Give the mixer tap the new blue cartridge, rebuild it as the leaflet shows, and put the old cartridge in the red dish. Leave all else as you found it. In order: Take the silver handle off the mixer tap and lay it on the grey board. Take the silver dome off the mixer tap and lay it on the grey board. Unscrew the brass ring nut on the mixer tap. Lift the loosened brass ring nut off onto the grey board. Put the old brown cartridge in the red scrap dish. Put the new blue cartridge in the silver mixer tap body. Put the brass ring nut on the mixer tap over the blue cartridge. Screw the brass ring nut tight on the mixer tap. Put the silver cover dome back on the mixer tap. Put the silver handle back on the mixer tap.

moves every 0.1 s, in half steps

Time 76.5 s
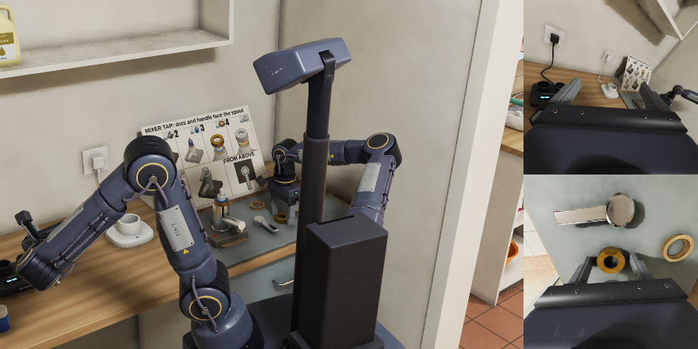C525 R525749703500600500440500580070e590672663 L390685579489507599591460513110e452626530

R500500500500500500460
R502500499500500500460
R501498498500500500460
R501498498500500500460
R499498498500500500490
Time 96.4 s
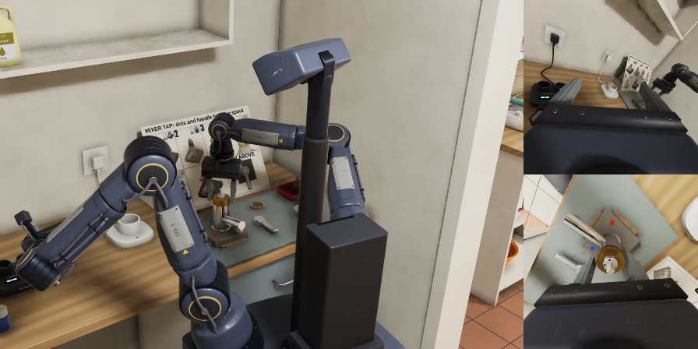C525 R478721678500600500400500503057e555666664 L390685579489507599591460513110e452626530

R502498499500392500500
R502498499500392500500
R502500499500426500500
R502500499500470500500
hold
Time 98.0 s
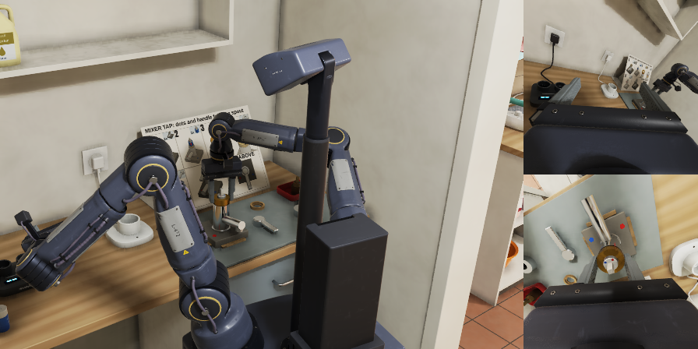C525 R478721678500600500403500476048e555669665 L390685579489507599591460513110e452627530

R502500499500610500500
R502500499500610500500
R502500499500612500500
R502500499500610500500
R500500500500608500500
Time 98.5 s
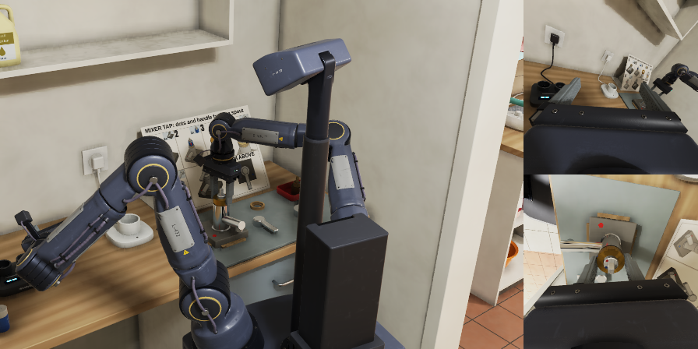C525 R478721678500600500430500571048e555663662 L390685579489507599591460513110e452627530

R500500500499612498500
R500500500499608498500
R500500500500610500500
R500500500500610500500
R501500502500610500500
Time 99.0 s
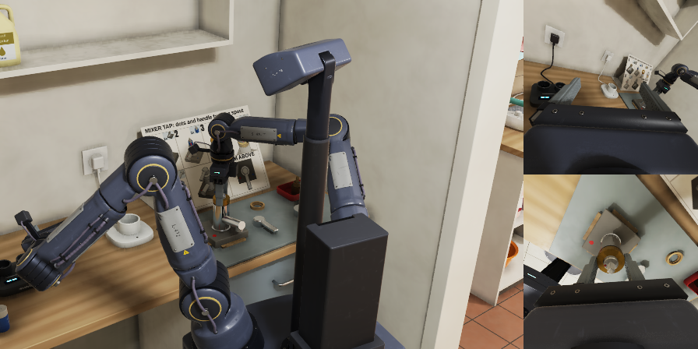C525 R479721677500600500528500596048e554657658 L390685579489507599591460513110e452627530

R501500502500610500500e495486491
R501500502502608499500
R501500502502608499500
R501500502502612499500
R501500502502612499500
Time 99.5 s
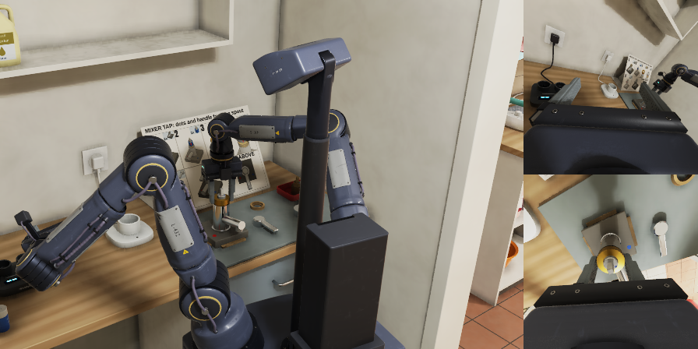C525 R478721677500600499597500524048e552653654 L390685579489507599591460513110e452626530

R501500504502610499500
R501500504502610499500
R503500503502608499500
R503500503501610498500
R503500503501612498500
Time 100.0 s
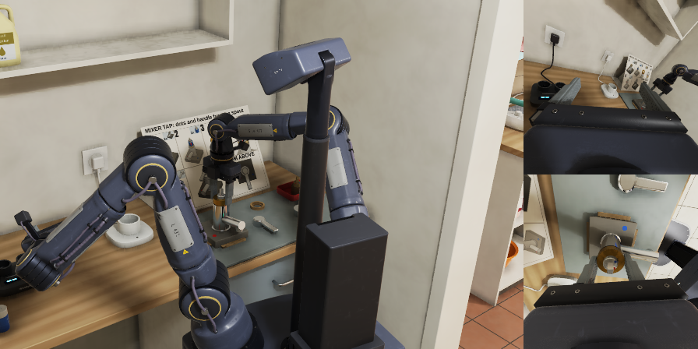C525 R478721677499600499570500429048e550648649 L390685579489507599591460513110e452626530

R503500503501598498500
R502500501500556500500
R502498501500516500500
hold
hold
R502498499500500500500
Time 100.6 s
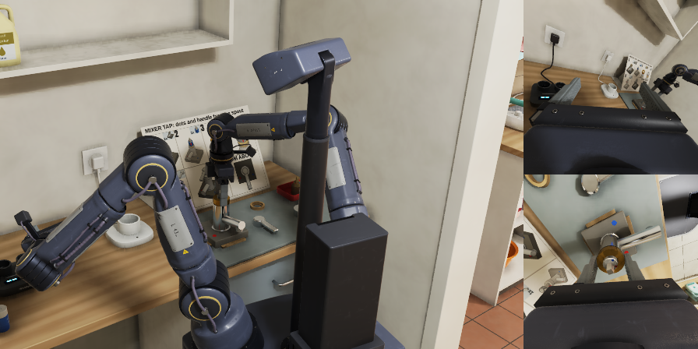C525 R478721677500600500531500405048e548646647 L390685579489507599591460513110e452626530

hold
hold
hold
R502498499500500500500
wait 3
R502498499500500500514
R502498499500500500509
hold
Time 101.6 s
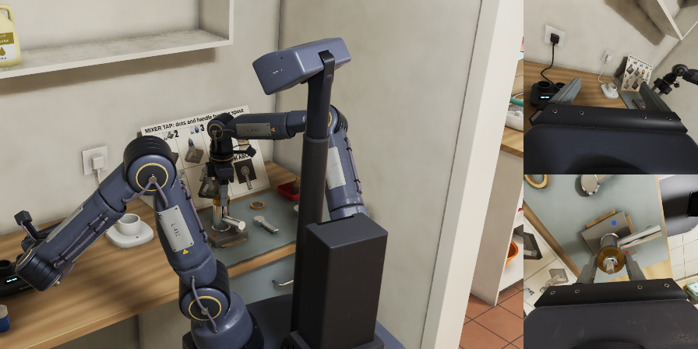C525 R478721678500600500530500405058e548646647 L390685579489507599591460513110e452626530

hold
hold
hold
R504500499500496500500
R504500499500460500500
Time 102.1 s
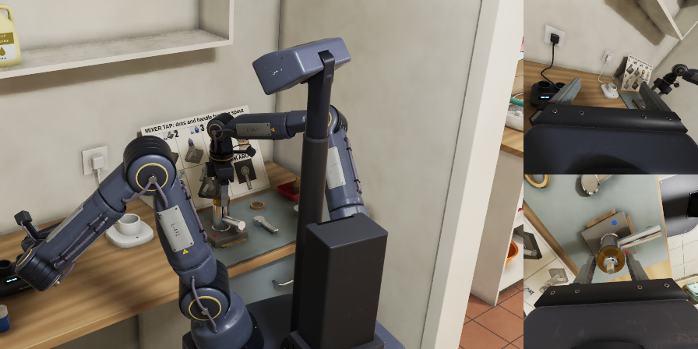C525 R478721678500600500531500405057e548646647 L390685579489507599591460513110e452626530

R502498501500416500500
R502498501500396500500
R504500499500390500500
R504500499500392500500
R502498499500390500500
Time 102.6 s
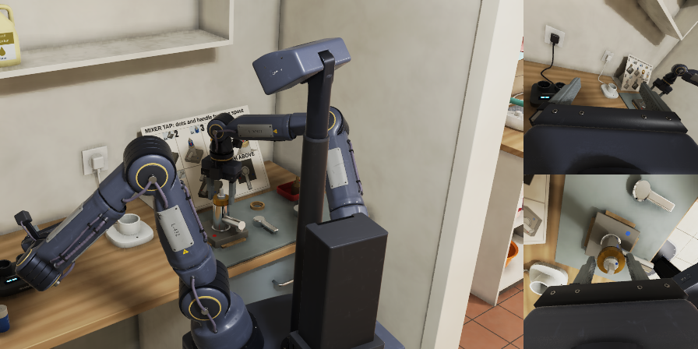C525 R478721678500600500595499469057e551650651 L390685579489507599591460513110e452626530

R502498499500392500500
R502500499500390500500
R502500499501392502500
R502498499501390502500
R504498499500390500500
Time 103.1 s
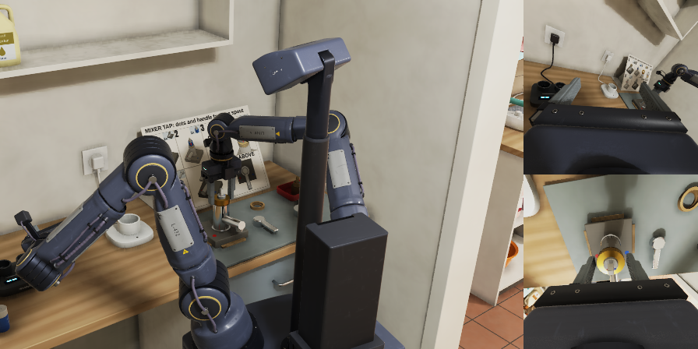C525 R478721678500600500575500567057e553655656 L390685579489507599591460513110e452626530

R504500499500392500500
R502500499500392500500
R501500498500388500500
R501498498500392500500
R502498499500390500500
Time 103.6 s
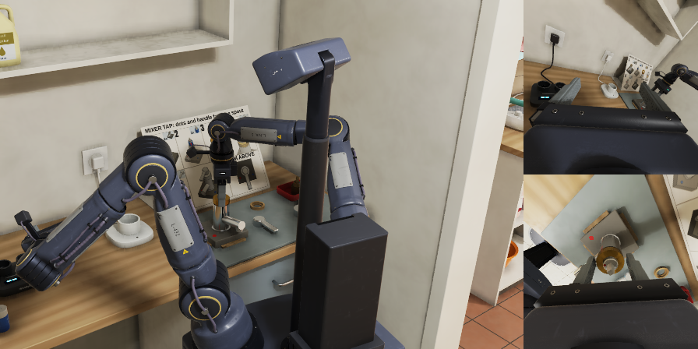C525 R478721678500600500479500598057e555660660 L390685579489507599591460513110e452626530

R502500499500392500500
R502498499500390500500
R502498499500392500500
R502498499500390500500
R504500499500390500500
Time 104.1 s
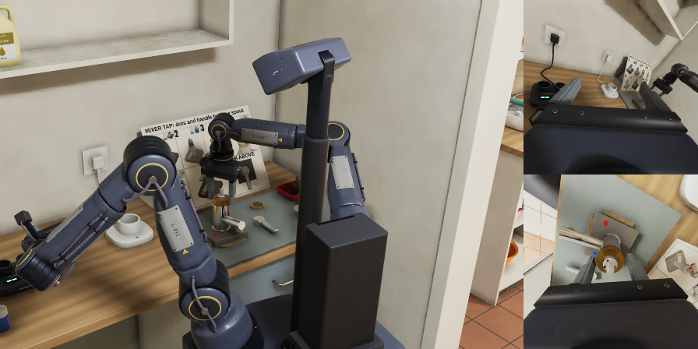C525 R478721678500600500405500531057e555665663 L390685579489507599591460513110e452626530

R501500498500390500500
R501498498500390500500
R502498499500396500500
R502500499500428500500
R504500499500472500500
